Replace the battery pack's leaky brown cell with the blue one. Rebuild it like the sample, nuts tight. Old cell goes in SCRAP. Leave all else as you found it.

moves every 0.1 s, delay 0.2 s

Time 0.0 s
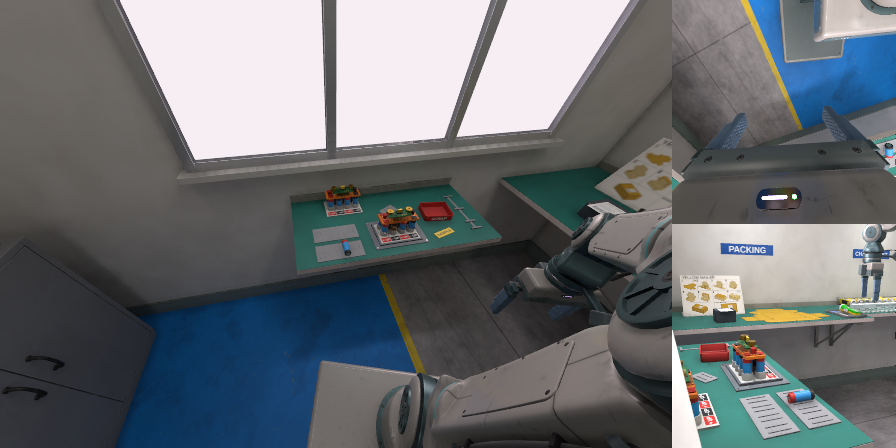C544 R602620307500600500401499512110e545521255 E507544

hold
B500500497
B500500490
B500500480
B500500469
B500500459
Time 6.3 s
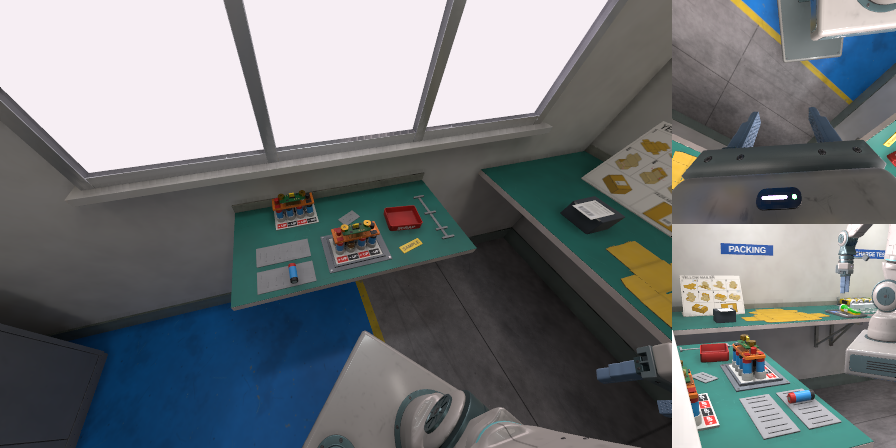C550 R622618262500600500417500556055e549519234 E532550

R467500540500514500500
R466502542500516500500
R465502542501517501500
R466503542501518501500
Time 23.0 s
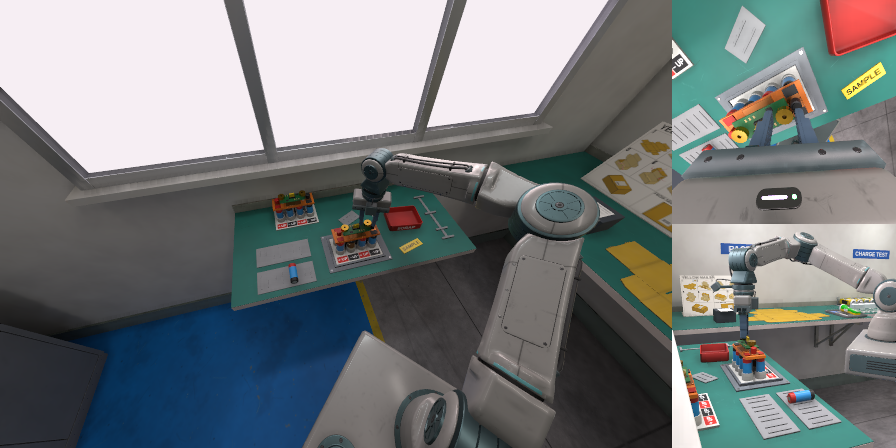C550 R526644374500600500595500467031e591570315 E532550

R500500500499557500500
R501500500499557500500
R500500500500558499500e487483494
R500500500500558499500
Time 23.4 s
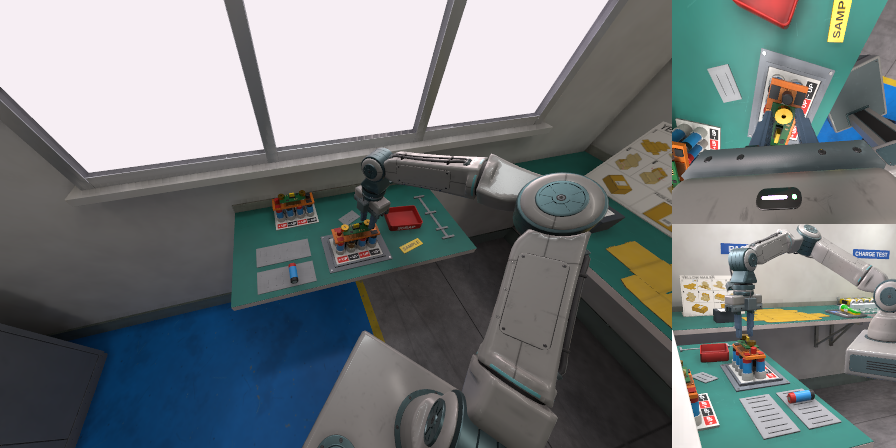C550 R526645374500600500540500409031e586562313 E532550

R500500500499558500500
R501500500499558500500
R500500499499558500500e486486494
R500500499500557500500
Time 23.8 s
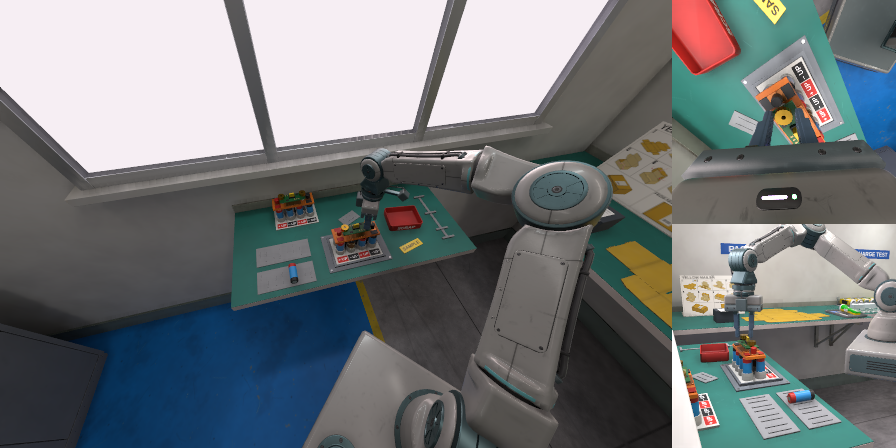C550 R526645374500600500459500409031e579556311 E532550

R500500500500557500500
R500500500499558500500
R500500500499558500500e484490495
R501500500500558500500
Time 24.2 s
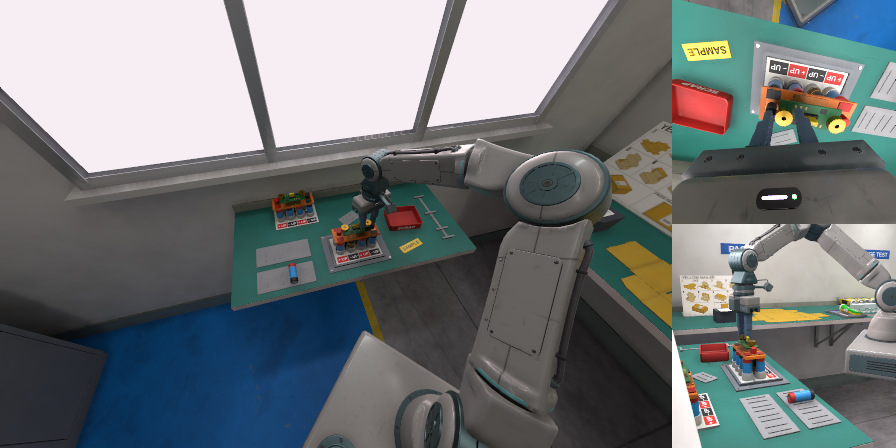C550 R526645374500600500405500468031e572550308 E532550

R500500500500557500500
R500500500500557500500e483491496
R500500500499558500500
R501500500499558500500
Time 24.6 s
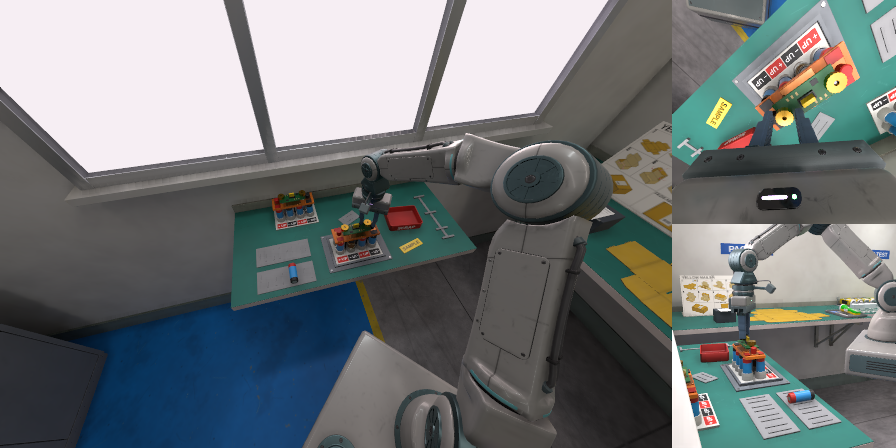C550 R526645374500600500412500548031e565546306 E532550

R500500500500558500500
R500500500500557500500e485494495
R500500500500557500500
R501500500500558500500
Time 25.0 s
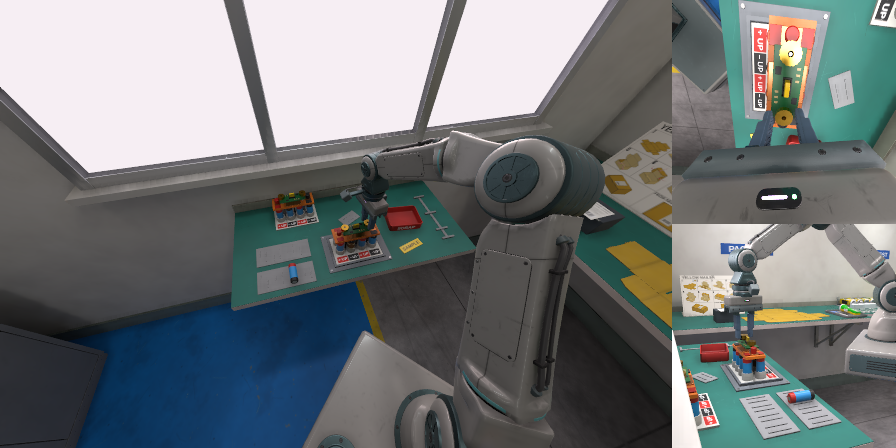C550 R526645374500600500476500597031e558543304 E532550

R500500499500557500500
R500500499500549500500e488497497
R500500500499539500500
R501500501499522500500
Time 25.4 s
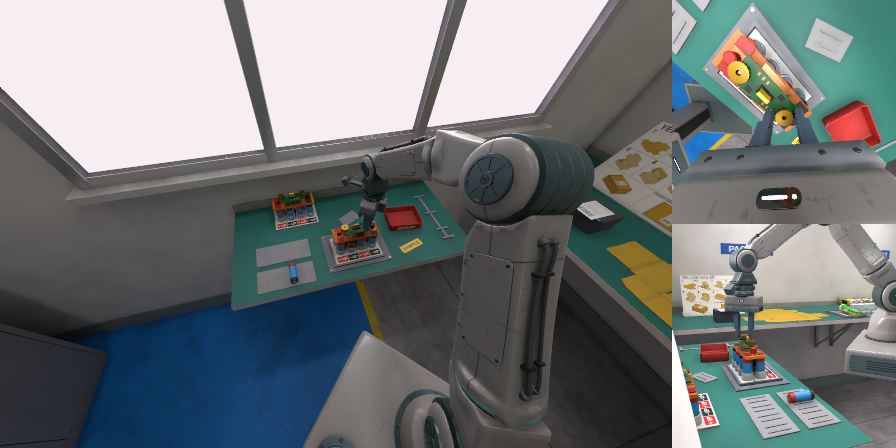C550 R526645374500600500554500584031e552541303 E532550

R500500500500508500500
hold
R500500500500500500488
hold
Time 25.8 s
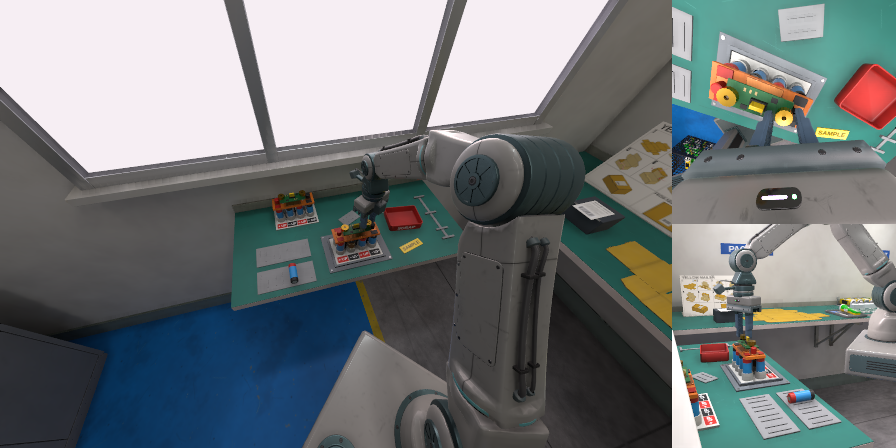C550 R526645374500600500575500566031e550541303 E532550

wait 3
R500500500500500500494
hold
hold
R500500500500485500500
R500500500500469500500
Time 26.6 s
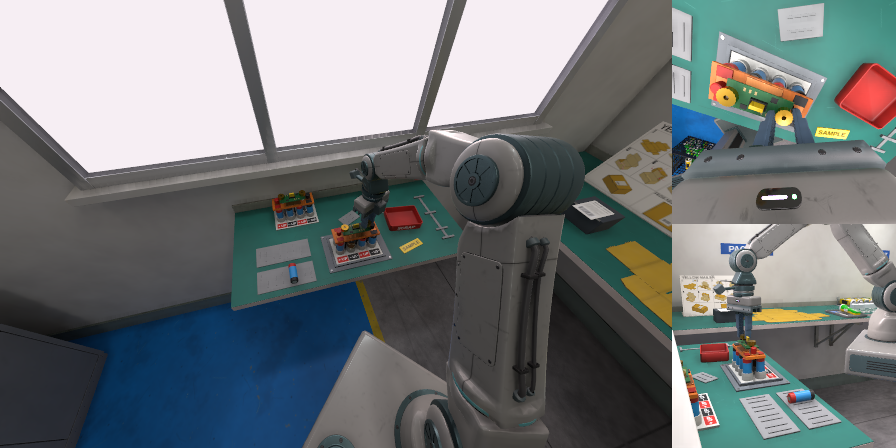C550 R526645374500600500575500566024e550541303 E532550

R500500500501456500500
R500499500501448500500
R500499499500443500500e518504504
R500499499500442500500
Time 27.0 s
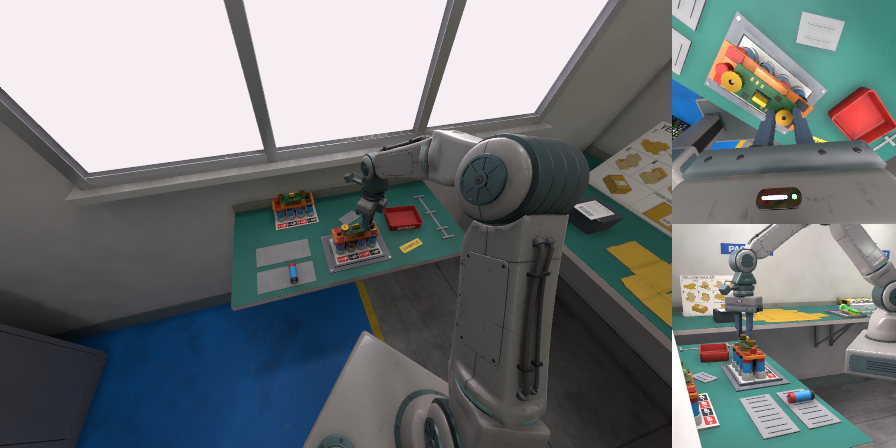C550 R526645374500600500537500593024e554542303 E532550

R500499499500442500500
R499499499500442501500
R499499499500443501500e520508504
R499499499501443501500
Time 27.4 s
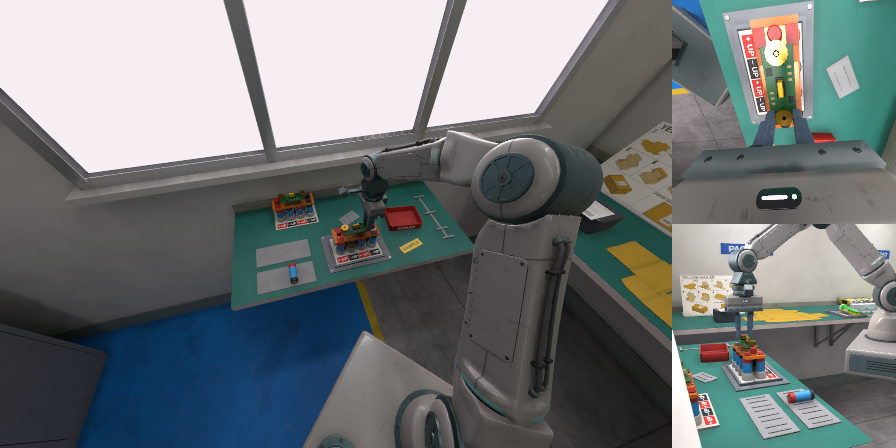C550 R526645374501600500456500590024e561545305 E532550

R500499499501442501500
R500499499501442500500
R500499499500442500500e519511506
R500499499500442500500
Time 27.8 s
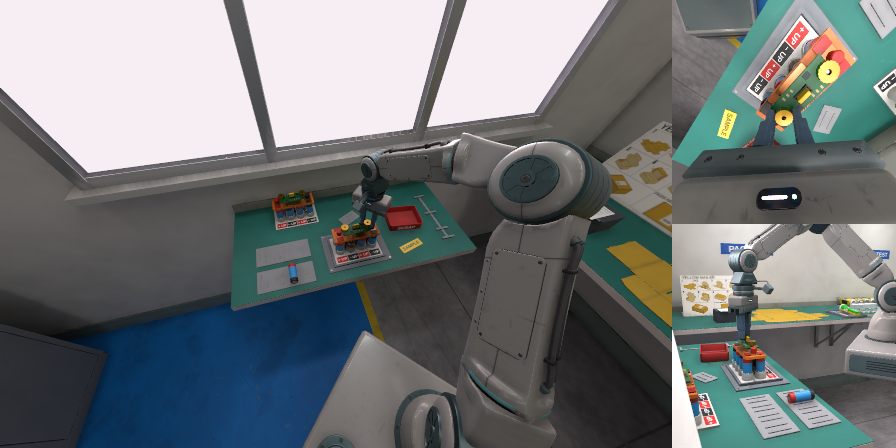C550 R526645374500600500404500529024e569548307 E532550

R500499500500442500500
R500498500500443501500e519514506
R500498500501443501500
R500498500501442501500
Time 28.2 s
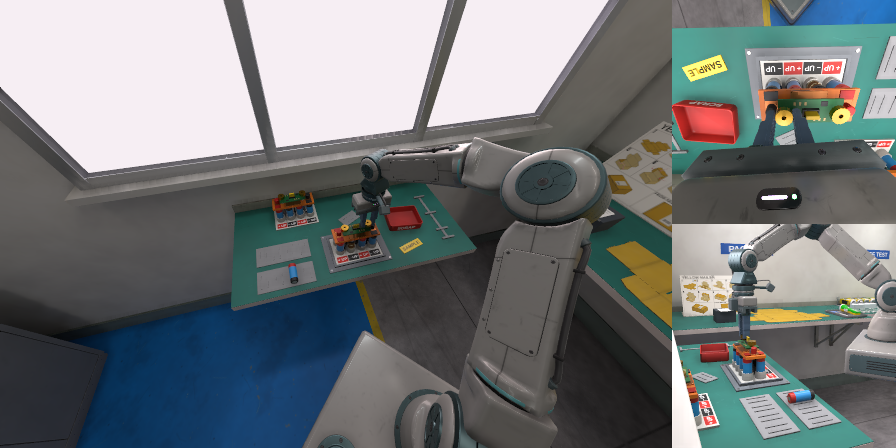C550 R526645374501600500414500449024e576553310 E532550

R500498500501442500500e517516506
R500498500501442500500
R500498500501442500500
R500498499501442500500e514517505
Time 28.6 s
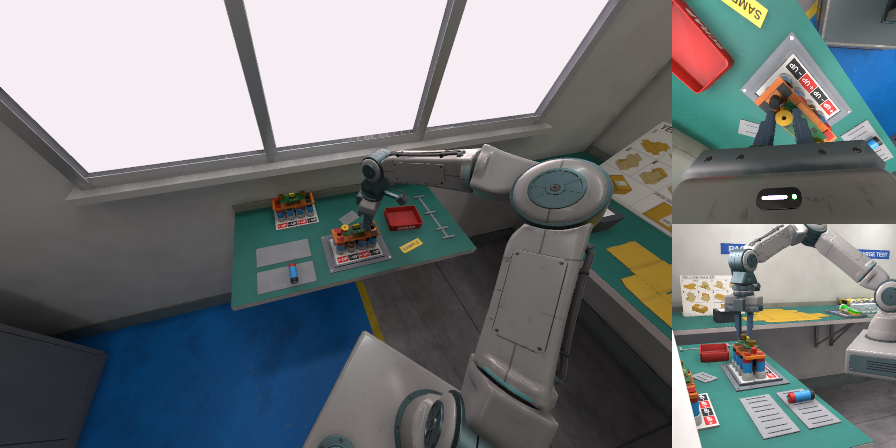C550 R526645374500600500479500402024e583560312 E532550

R500498499501443500500
R500498499501443501500
R500498500501442501500e512517505
R499498500501442500500
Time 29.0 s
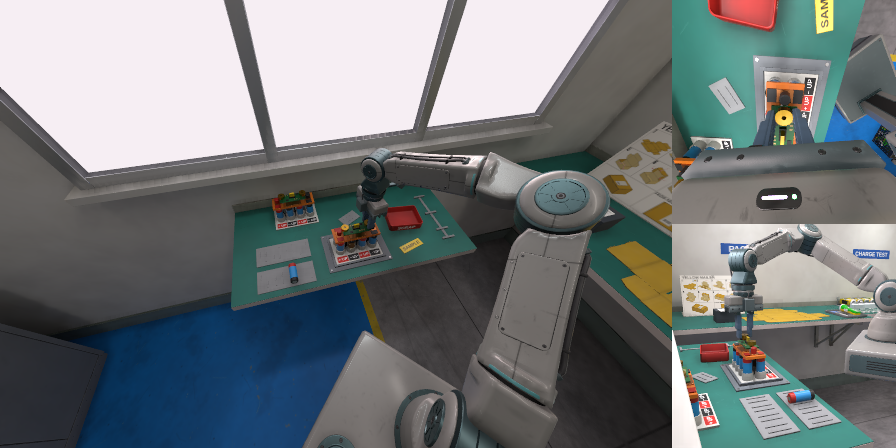C550 R526645374500600500558500418024e589566314 E532550

R499498500501442500500e509518506
R500498500501444500500
R500498499501451501500
R500498499501461501510e506512503
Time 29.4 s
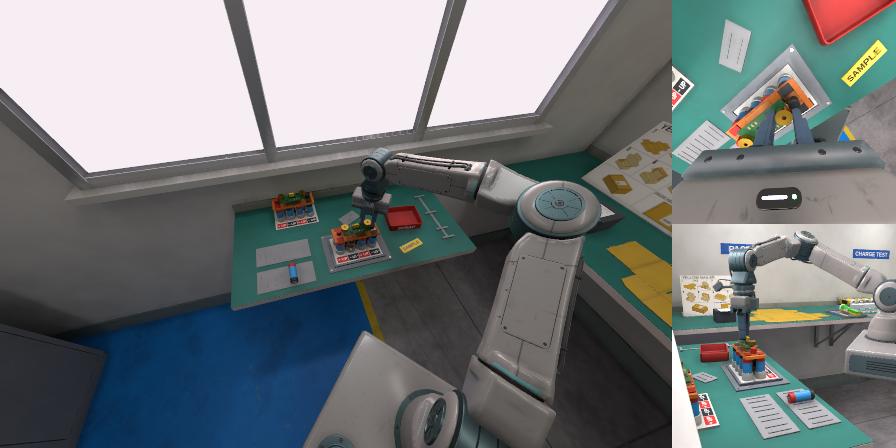C550 R526645374501600500599499487024e592573316 E532550

R500498499500477501507
R500499500500494500500
R500501500500513500500
R500501499499529500500
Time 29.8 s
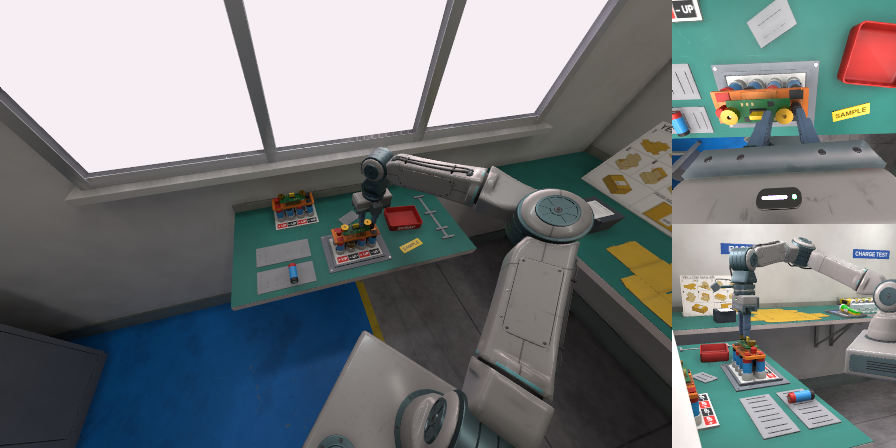C550 R526644374500600500594500533031e594576317 E532550

R500500499499543500500e495489497
R500500500499553500500
R500500500499557500500
R500500500500558500500e490483495
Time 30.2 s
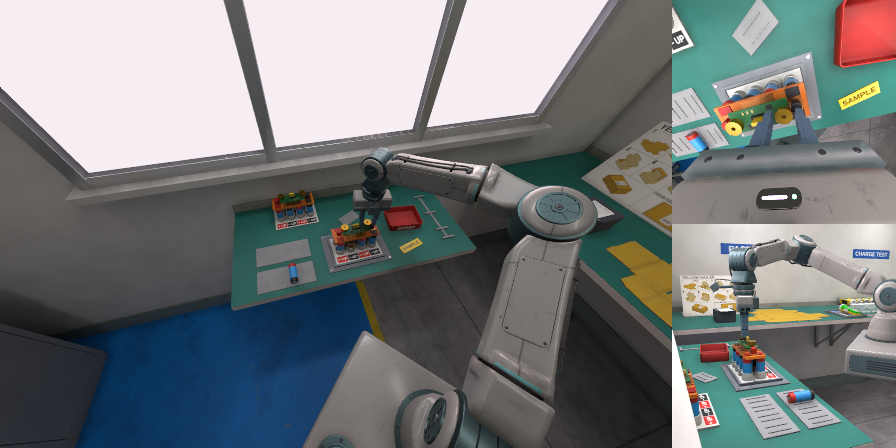C550 R526644374500600500599500488031e592572316 E532550

R500500500500558500500
R500500500499558500500
R500499500499557500500e488483495
R500500500499557500500
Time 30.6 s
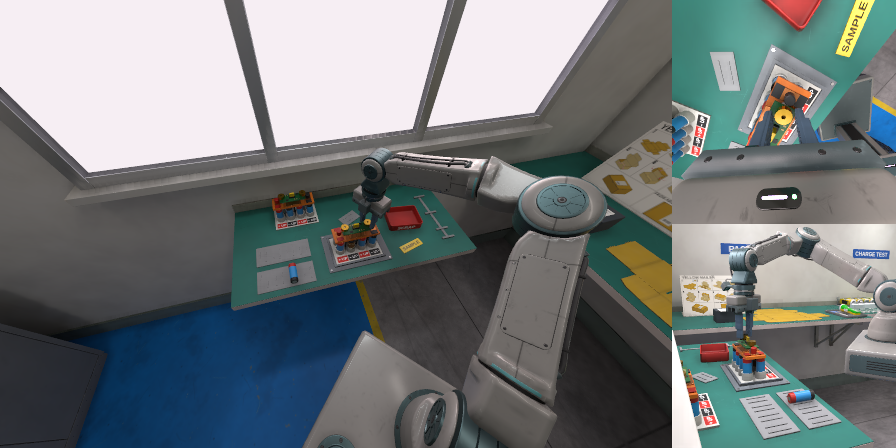C550 R526644374500600500558500418031e587564313 E532550

R501500500499558500500
R500500500499558500500e485485495
R500500499499558500500
R500500499499558500500
